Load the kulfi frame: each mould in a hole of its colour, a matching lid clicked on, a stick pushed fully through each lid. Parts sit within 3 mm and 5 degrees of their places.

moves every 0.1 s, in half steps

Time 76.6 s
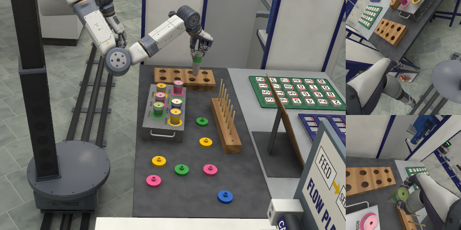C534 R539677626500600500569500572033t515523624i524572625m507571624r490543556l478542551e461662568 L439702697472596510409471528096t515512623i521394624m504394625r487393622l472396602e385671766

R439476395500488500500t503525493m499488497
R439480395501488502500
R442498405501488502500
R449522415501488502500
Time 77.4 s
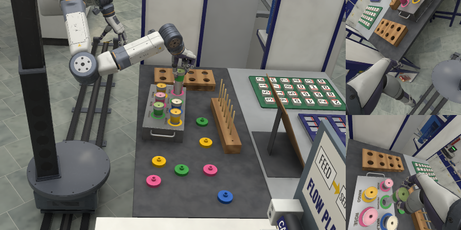C534 R521686598500600500560500580034t515523624i524572625m506571625r490543556l478542551e436660550 L439702697472596510409471528096t515512623i521394624m504394625r487393622l472396602e385671766

R500528500
Rt502523494i499488497m500490497
R500500500t502524493i498487497
Rt502525493m500489496
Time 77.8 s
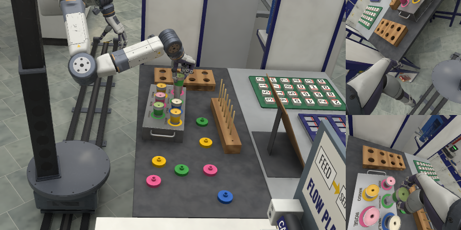C534 R521690597500600500560500580033t515523624i524572625m506571625r490543556l478542551e435661550 L439702697472596510409471528096t515512623i521394624m504394625r487393622l472396602e385671766

hold
hold
hold
R497510497503500495500
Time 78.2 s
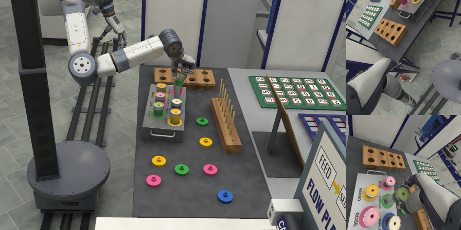C534 R521690598500600500560500580033t515523624i523572625m506571625r490543556l478542551e435661550 L439702697472596510409471528096t515512623i521394624m504394625r487393622l472396602e385671766

R496526495504500493500t502526492i499486497
R496552495505500494500e472524517
R499570496e477526522
R500570500e483524520
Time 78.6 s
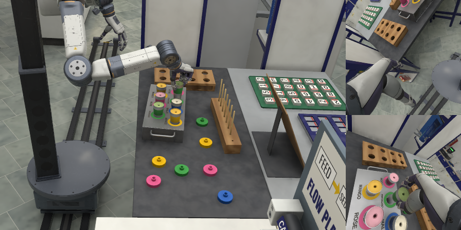C534 R521700597503600502560496580033t515523624i524572625m507571625r490543556l478542551e430665553 L439702697472596510409471528096t515512623i521394624m504394625r487393622l472396602e385671766

R500558500
R498542501t503524493i498487497
R498528501t502518496i498490498m499492498
R498514501t501506499i499497499m500497499
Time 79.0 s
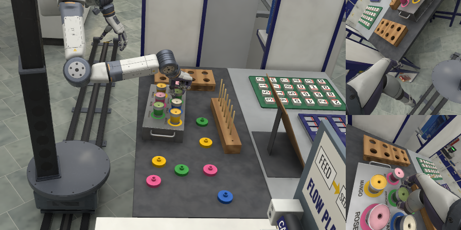C534 R521708597503600502560496580034t515523624i524572625m506571625r490543556l478542551e429668555 L439702697472596510409471528096t515512623i521394624m504394625r487393622l472396602e385671766

Rt500499500i500501500m500501500
Rt500497500i501503500m501503500
Rt500496500i501505500m500505500
Rt500490500i500510500m500510500r500498503l501498502
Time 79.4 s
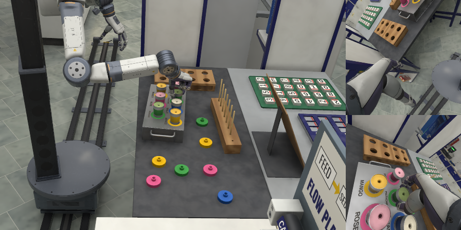C534 R521709597503600502560496580042t515519624i525576625m507575625r490543556l478542551e428668555 L439702697472596510409471528096t515512623i521394624m504394625r487393622l472396602e385671766

Rt500492500i499507500r500499503l500499503
R500500500i499504500m500505500r500498506l501498506
Rt500499500r500499503
Rr500500502l500499502
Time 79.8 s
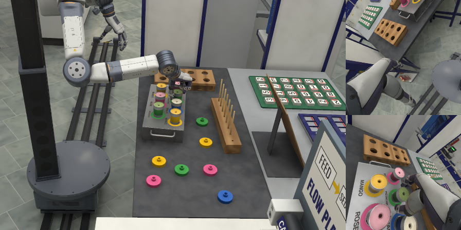C534 R521709597503600502560496580055t515512624i524582625m507582625r490541561l479539557e428668555 L439702697472596510409471528096t515512623i521394624m504394625r487393622l472396602e385671766

Rr500498503l500500502
hold
Rr500499503
Rr500500502l501500502
hold
Rr500501501
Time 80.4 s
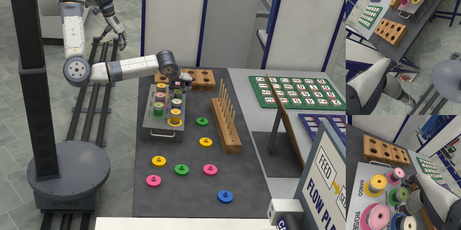C534 R521709597503600502560496580054t515512624i524582625m507582625r490540565l479539559e428668555 L439702697472596510409471528096t515512623i521394624m504394625r487393622l472396602e385671766

R500494500
R500482500
R500460500
R500436500
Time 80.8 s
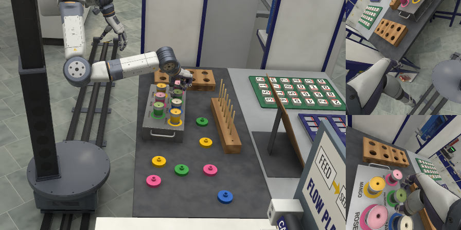C534 R521703597503600502560496580054t515512624i524582625m507582625r490540566l479539560e429667554 L439702697472596510409471528096t515512623i521394624m504394625r487393622l472396602e385671766

R500432500t500512500i500488500m500488500
R502444499
R500468500t500512500i500488500m500488500
Rt500503500i500498500m500499500
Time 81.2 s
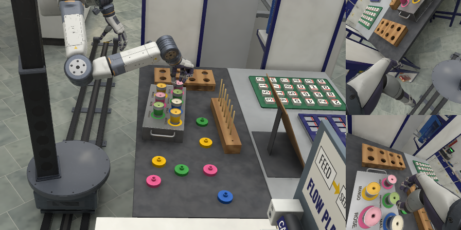C534 R521694597503600502560496580030t515524624i524569625m507570625r490540566l479539560e431664551 L439702697472596510409471528096t515512623i521394624m504394625r487393622l472396602e385671766

R500498500t501511498i499495499m500495499r500500498l500500498
Rt500501500i500498500m500499500r500500501l500499500
R500500500t501511497i499493498m499493498r500500499l500500499
Rt500498500i500501500m500500501r500500501l500500501
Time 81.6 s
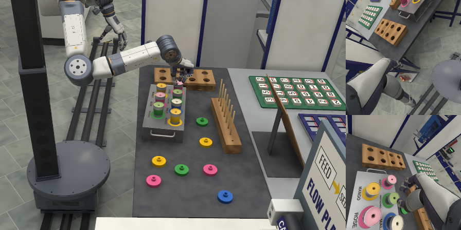C534 R521694597503600502560496580019t516531623i523565624m506566624r490540565l479539559e431663551 L439702697472596510409471528096t515512623i521394624m504394625r487393622l472396602e385671766

Rt499497501i500501501 B498492500
Rt499494502i501503501 B494478500
B490463500
B487452499
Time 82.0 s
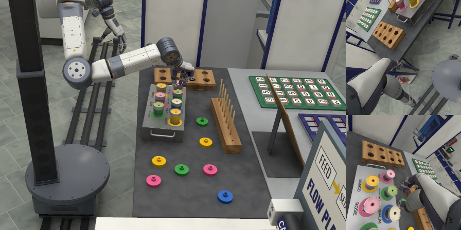C534 R521693587503600502560497580026t515526625i524567625m506568626r490540566l479539560e432663543 L439703687472596509409471528096t515512623i521394624m504394625r487393622l472396602e386671757

B485446499
B485445499
B487451500
B490462500
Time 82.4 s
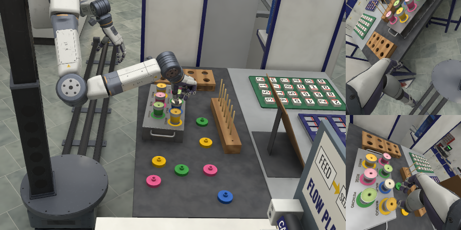C534 R522694562503600503560496580026t515526625i524568625m506568626r490540566l479539560e433663519 L440702662472596510409471528096t515512623i521394624m504394625r487393622l472396602e387671734

B494477500
hold
hold
hold
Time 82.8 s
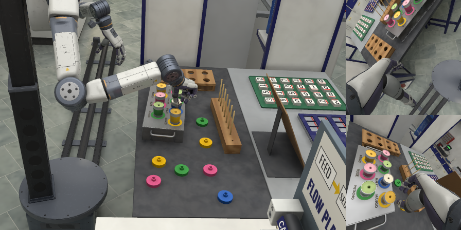C534 R523694559503600502560496580026t515526625i524568625m506568626r490540566l479539560e433663513 L441702659472596510409471528096t515512623i521394624m504394625r487393622l472396602e387671728

hold
hold
hold
hold
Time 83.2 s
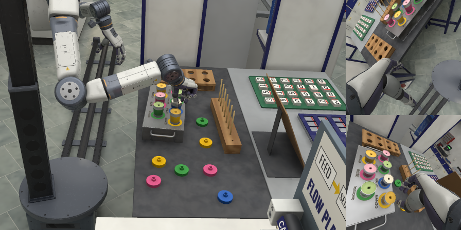C534 R523694558503600502560496580026t515526625i524568625m506568626r490540566l479539560e433663513 L441702659472596510409471528096t515512623i521394624m504394625r487393622l472396602e387671728

hold
hold
hold
hold
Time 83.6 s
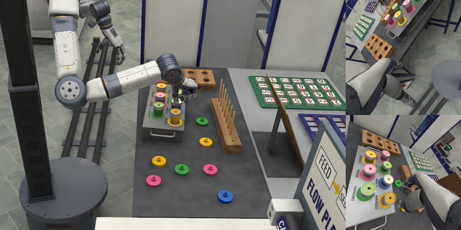C534 R523694559503600502560496580026t515526625i524568625m506568626r490540566l479539560e433663513 L441702659472596510409471528096t515512623i521394624m504394625r487393622l472396602e387671728

R503488497
R510480497500502500500
R525496492500512500500
R540526486501524502500
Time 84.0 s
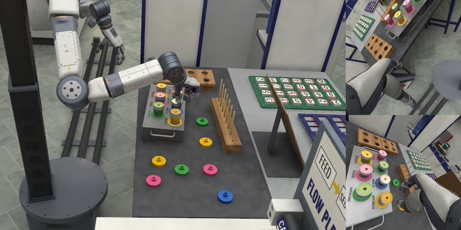C534 R526693558503600502564496576026t515526625i524568625m506568626r490540566l479539560e435663513 L440702659472596510409471528096t515512623i521394624m504394625r487393622l472396602e387671728

R554554479503532503500
R563570474503534503500
R569578473503536503500
R570578475502538501500
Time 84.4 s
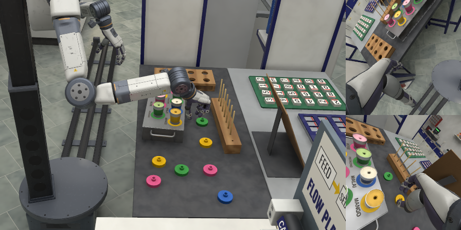C534 R538706552501600504581497559026t515526625i524568625m506568626r490540566l479539560e439667519 L441702659472596510409471528096t515512623i521394624m504394625r487393622l472396602e387671728

R568576475502536501500
R560570477501534502500
R547554482500526500500
R530536489500518500500
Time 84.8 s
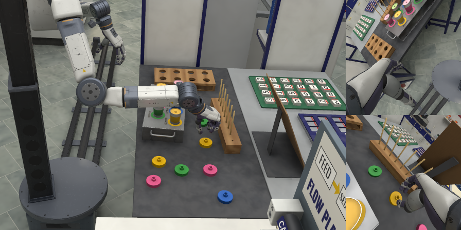C534 R549719549501600505591497541026t515526625i524568625m506568626r490540566l479539560e446670528 L441702659472596510409471528096t515512623i521394624m504394625r487393622l472396602e387671728

R515518493
hold
R500500500
hold
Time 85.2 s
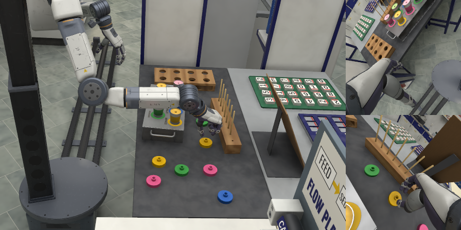C534 R550720548501600505592497539026t515526625i524568625m506568626r490540566l479539560e447671529 L441702659472596510409471528096t515512623i521394624m504394625r487393622l472396602e387671728

hold
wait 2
R500508500
R502518499
R502530501
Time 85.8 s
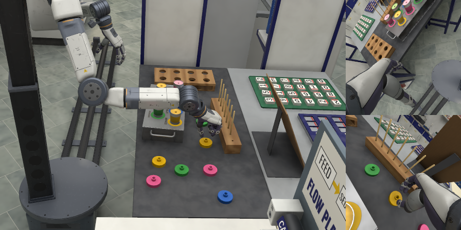C534 R550722548501600505592497539026t515526625i524568625m506568626r490540566l479539560e447671529 L441702659472596510409471528096t515512623i521394624m504394625r487393622l472396602e387671728

R502536501
R501534502
R500526500499500498500
hold
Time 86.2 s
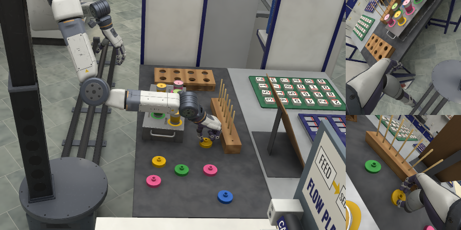C534 R551728548501600505592497539026t515526625i524568625m506568626r490540566l479539560e448672531 L441702659472596510409471528096t515512623i521394624m504394625r487393622l472396602e387671728

R500506500
hold
Rt500507500i500495500m500494500
Rt500507500i500489500
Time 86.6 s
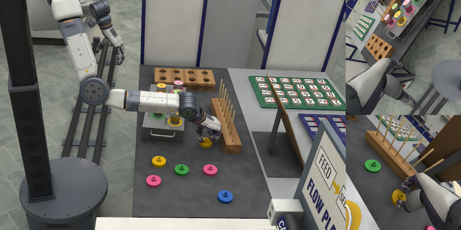C534 R551728548502600505592497539026t515526625i524567625m507567626r490540566l479539560e448672532 L440702659472596510409471528096t515512623i521394624m504394625r487393622l472396602e387671728

Rm500494499
Rt500507499i500495500m500494499
Rt500507500i499500500m500495500
Rt500506498i499497499m500498499
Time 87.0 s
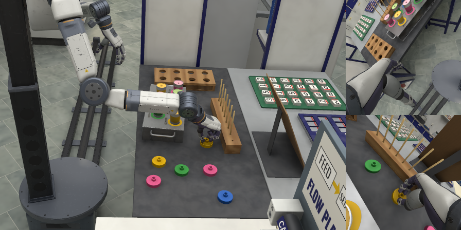C534 R551728548502600505592497539012t515532625i524559626m507560625r490540566l479539560e448672532 L440702659472596510409471528096t515512623i521394624m504394625r487393622l472396602e387671728

Rt501510497i499495498m499497498r500500497l500500498
Rt502514495i499492498m499495497l501500497
R500502500i499493498
R500490500i499493498m500494498r500500497l501501497
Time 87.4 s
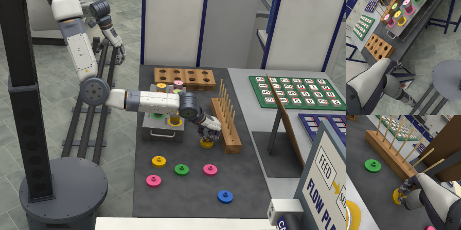C534 R551728548502600505592497539007t515536624i524557625m506559624r490540563l479539557e448672532 L441702659472596510409471528096t515512623i521394624m504394625r487393622l472396602e387671728

R500472500t501511496i498493497r500500497
R499444498t500507498i499495498m500497499l500500498
R498422499r500500497l500500498
R494412502l500500498e499490482
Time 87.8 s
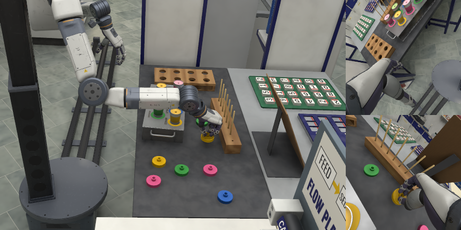C534 R550719548502600505592497539007t515535624i524557625m506558624r490540560l479540554e447670529 L441702659472596510409471528096t515512623i521394624m504394625r487393622l472396602e387671728

R491410505r500501497l500501498
R480414508500502500500
R464420513500506500500l500501498
R439430521501510502500r499501499
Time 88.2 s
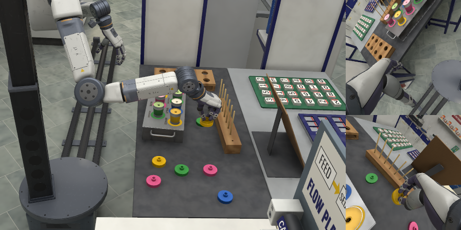C534 R547701550502600505593496537007t515535624i524557625m506558624r490541557l479541552e444669524 L441703659472596510409471528096t515512623i521394624m504394625r487393622l472396602e387671728

R423438528501514502500t501509497i499495499m500496499l500501499
R409448532501516502500t501511496i498494498m500496498r499501499
R406456535500516500500t501512496i498493498m500495498r500501499
R411478531500514500500
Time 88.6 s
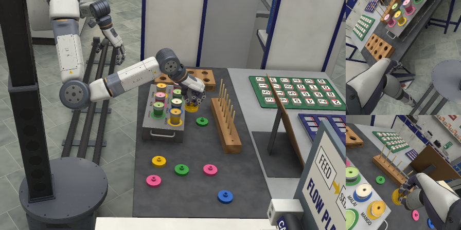C534 R530690556503600504596496528007t515536624i524557625m506558624r490542556l478542551e432671522 L441702659472596510409471528096t515512623i521394624m504394625r487393622l472396602e387671728

R423500528501512502500r500501499
R451520517
R480530508e472514517
R497524503t500509497m500496498e487510512
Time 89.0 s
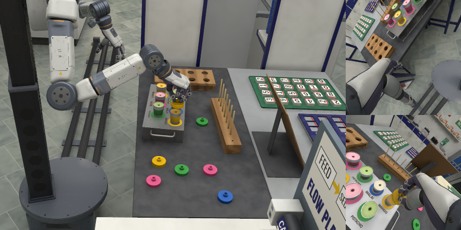C534 R519692559502600504597497522006t515536624i524557625m506558624r490543556l478542551e422674524 L440702659472596510409471528096t515512623i521394624m504394625r487393622l472396602e387671728

Rt500507498i499495498m500497499e495504506
R500502500500500500500
R500500500
hold
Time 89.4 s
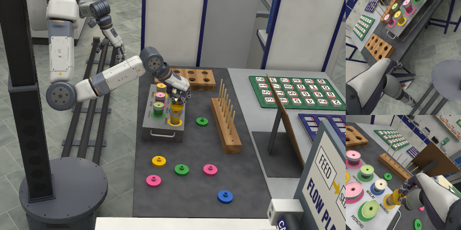C534 R519694560502600505597497522007t514535624i524557625m506558625r490543556l478542551e422674525 L441702659472596510409471528096t515512623i521394624m504394625r487393622l472396602e387671728

hold
hold
R498512501
R494522502501500498500
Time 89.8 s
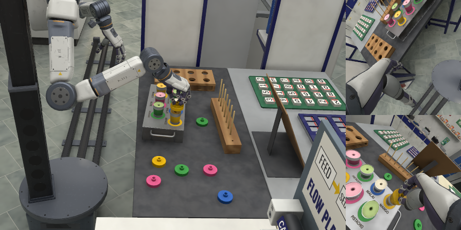C534 R519695560502600505597497522007t514535624i524557625m506558625r490543556l478542551e422674525 L441702659472596510409471528096t515512623i521394624m504394625r487393622l472396602e387671728

R494528502
R496528501
R500528500
R500528500
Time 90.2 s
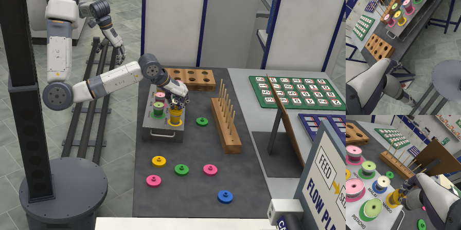C534 R518701560503600505597496522007t514535624i524557625m506558625r490543556l478542551e418675526 L441702659472596510409471528096t515512623i521394624m504394625r487393622l472396602e387671728

R502528499
R500530500
R499540498t500509497i499494498
R499548498t502511497m500496498
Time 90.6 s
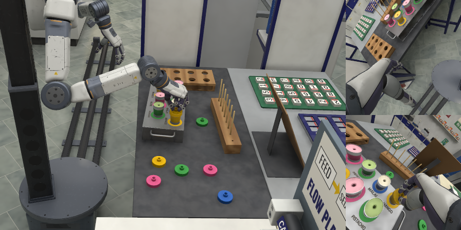C534 R518702560505600505597494522007t514536623i524557625m506559625r490543556l478542551e418675527 L440702659473596510408471528096t515512623i521394624m504394625r487393622l472396602e387671728

Rt502512497m500495498
R502544499
R504530499
R502514499t502511497
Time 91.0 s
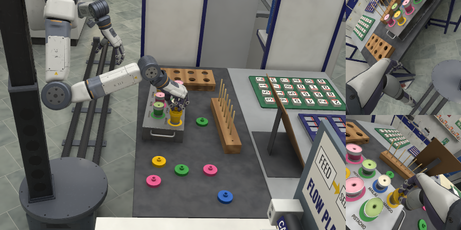C534 R518702560504600505597495522006t515537623i524557625m506559625r490543556l478542551e418675527 L440703659473596510409471528096t515512623i521394624m504394625r487393622l472396602e387671728

R502498499
R502484499
R500480500
Rt501507498i499495499m500497499
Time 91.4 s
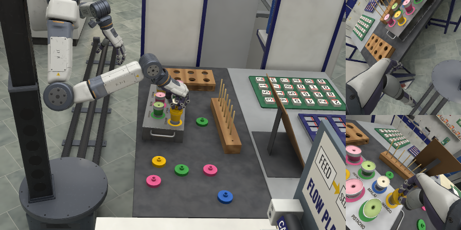C534 R518700560503600505597496522006t515536624i524557625m506558625r490543556l478542551e419675526 L441702659472596510409471528096t515512623i521394624m504394625r487393622l472396602e387671728

hold
hold
Ri499495498
hold
